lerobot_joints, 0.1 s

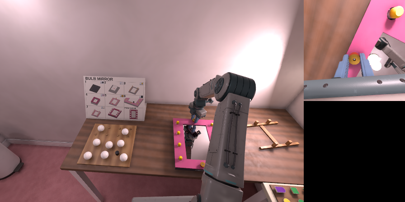R joints 23 55 14 84 -17 43 -117, 633 -153 48, 0 0 -100, -91 -41 0, 24. Torso joints 522. Base. Camera 7 148 781, 75 -2 -67, -2 -100 0
{"j1.pos": 23.5, "j2.pos": 54.9, "j3.pos": 13.6, "j4.pos": 83.7, "j5.pos": -16.6, "j6.pos": 43.4, "j7.pos": -117.5, "grip.pos": 22, "t1.pos": 522.4, "forward.pos": 0.0, "left.pos": 0.0, "turn_left.pos": 0.0}

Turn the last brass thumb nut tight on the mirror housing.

{"j1.pos": 23.6, "j2.pos": 54.9, "j3.pos": 13.5, "j4.pos": 83.7, "j5.pos": -16.2, "j6.pos": 43.3, "j7.pos": -116.9, "grip.pos": 0, "t1.pos": 522.4, "forward.pos": 0.0, "left.pos": 0.0, "turn_left.pos": 0.0}
